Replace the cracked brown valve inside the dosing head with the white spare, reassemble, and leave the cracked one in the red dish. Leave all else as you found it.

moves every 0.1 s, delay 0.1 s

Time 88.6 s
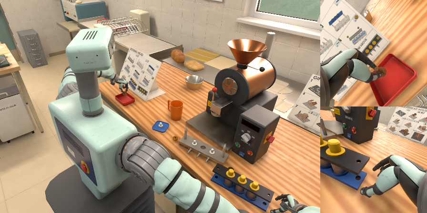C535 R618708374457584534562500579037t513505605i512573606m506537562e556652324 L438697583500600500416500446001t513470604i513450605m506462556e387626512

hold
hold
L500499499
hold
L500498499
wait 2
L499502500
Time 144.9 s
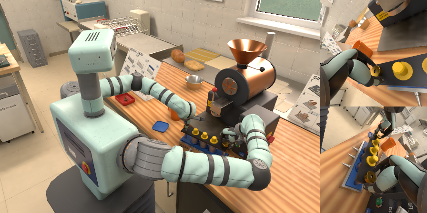C535 R580686438500600500441500581017t513519604i513560605m506536562e570633353 L536686472500600499495499400017t513482604i512440605m505463562e471626487

Rt501507498i501493498m500500498 Lt500491498i501508498m500500497
Rt502514496i502487496m500500497 Lt501484496i502513496
R498498500500502500500t502515496i502486496 L498498500500502500500t501483495i502514495m500500497
R498498499499521500500t502513497i502488497m500500497 L498498500500520500500t501482495i502516495m500500497
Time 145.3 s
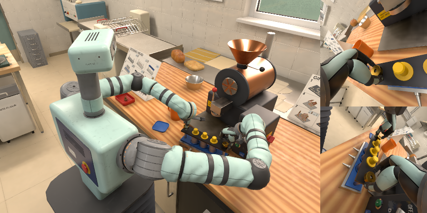C535 R580686439500600500440500580014t512521604i513558605m506537560e570634354 L536686472500600500495500400014t513480604i513443605m505463560e472626486

R498498499499544499500t502509499i501492499 L498498500500543500500
R498498499500552499500t502510498i501491498m500500497 L497498500500553499500m500500497
R497498500501551500500t503512497i501488497 L497498500500552499500
R497498500501550500500t503514496i501486496m500500497 L498498500500550500500
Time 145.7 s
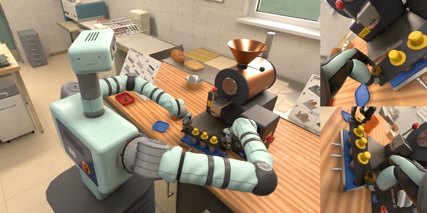C535 R580686438500600498499502600014t511521604i513558605m506537557e570628346 L536686472500600500438500422013t514478604i513443605m505463556e462631496

R497498500501550500500t504516496i502485496 L498498500499550500500m500500498
R497498501501551499500t504517495i502484495m500500498 L498498500499552499500
R497498501500552499500m500501498 L498498500499553499500
R497498501500554499500t505517495 L497498500499553499500t499484495i503517495m500499498
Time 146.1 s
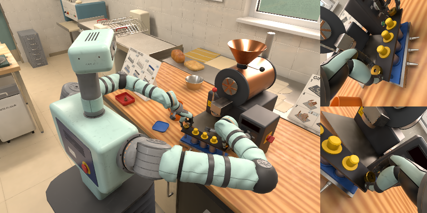C535 R580686438499600499569501573013t511521604i513557605m506537554e570627347 L536686472499600501401499488013t514478604i512442605m506463554e449633505

R498498501500554499500 L498498501499553499500
R498497501500553498500t504515496i502486496 L499498501499553499500t500486496i503516496
R498497502499537498500t502507499i501494499 L499498500499538499500t500494499i501507499m500500501
R498497502499515499500t499500500i500501500 L499498500499516499500t500501500i499500500m500501501
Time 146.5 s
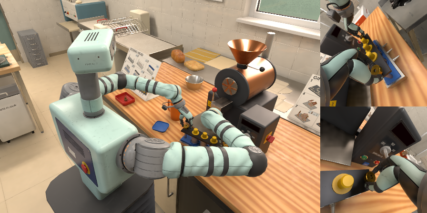C535 R580686438499600500600501504014t511521604i512557605m506538553e571630363 L536686472500600501420499561013t513478604i513442605m506462553e448634506

Rt500499500i500501500 Lt500501500i499499500
R498498501500500499500t501499500i500501500 L498498499500499500500t500501500i500498500
R499499500500484499500t501498500i500501500 L498499500500484500500t500502500i500498500
R499499500500464500500t501497500i500502500 L499499500500463501500t500503500i500497500
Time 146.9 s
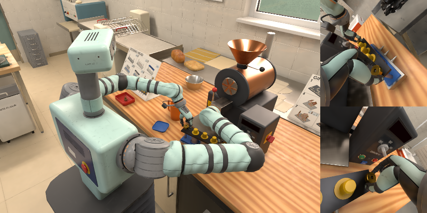C535 R580686439500600500600500501017t510519604i512560605m506538553e570629367 L536686472500600500422500563016t514480604i512439605m506463554e449636505

R499498499500453500500 L498498499500453500500e495488505
R499498498500449500500m500500501 L498498498500450499500t500503500m500500501e500504499
R499498498501448500500t501499500i500501500m500499505 L499498498500449499500i500500499m500500505
R499499499501448501500i501501500m500500505 L500498499500449499500t499502500i500501500
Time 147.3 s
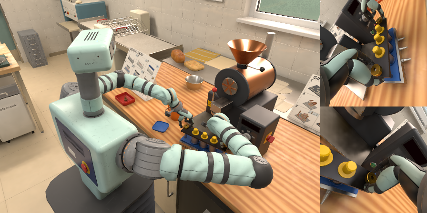C535 R579686438500600498575501566020t511517604i512562605m506538554e571629352 L535686472499600500400499497020t513483604i512437605m506463554e447632507

R500498500500448501500t502499500m500500505 L500498500500449500500m500500505
R500498501501449501500m499500505 L500499501501449500500m500500504
R500497501502451501500i500501500e499510501 L499499500501450500500m500500504
R500497501501450501500 L498499499501449501500
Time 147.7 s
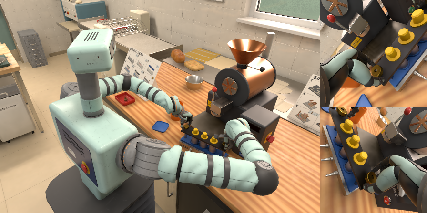C535 R580686438500600498508502600021t513516604i513563605m505537560e570626345 L536686472500600499431499428021t513484604i512437605m506463560e456633500

R499498500501446501500m500500501 L498498499501446501500e539481466
R498497500502454501500t500505500i500495500 L498497500501454501500t500495500i500506500
R497498500501476501500t500510500i500489500 L498497500501476501500t500490500
Rt500503500i500497500 Lt500490500i500506500
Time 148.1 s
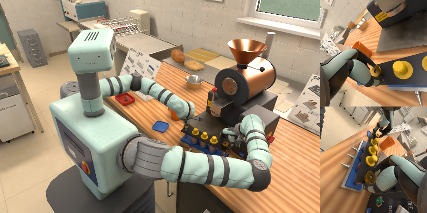C535 R580686438500600501442499581018t513518604i513561605m505537562e570633353 L536686472501600499493500400018t513482604i512440606m506463562e471627488

Rt501508498i501492498m500500499 Lt500501500i500504500
R498498500t501514496i502487496m500500497 Lt501495498i501508498m500500499
Rt502516495i502485495 Lt501488497i502514496m500500497
R499498500500511499500t502518495i502484495m500500497 L498499500500512500500t501481495i503519494
